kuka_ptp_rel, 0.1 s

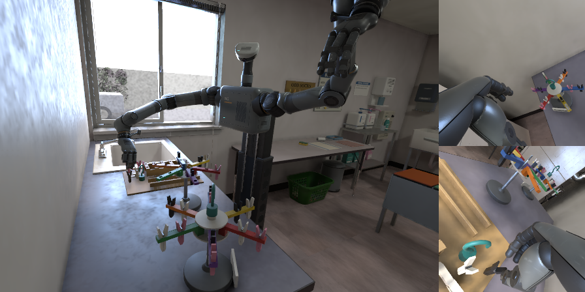R joints 59 59 -65 77 114 -56 -73, 641 -226 106, 15 -2 -99, 7 100 -1, 22, tips 17 27 123, 25 66 125, 6 66 124, -13 40 67. L joints 29 101 18 74 94 -101 -5, 440 606 580, 0 0 -100, -100 0 0, 96, tips 17 13 122, 29 -106 123, 6 -107 125, -18 -107 121. Torso joints 771. Base. Camera 1024 818 535, -67 -69 -28, -73 68 6

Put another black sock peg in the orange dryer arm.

R: PTP_REL {A1 -0.93, A2 0.06, A3 0.36, A4 0.12, A5 0.23, A6 0.98, A7 -0.43}
R: GRIP(22.3)
L: PTP_REL {A1 -0.05, A2 -0.02, A3 0.11, A4 0.06, A5 -0.03, A6 -0.05, A7 0.05}
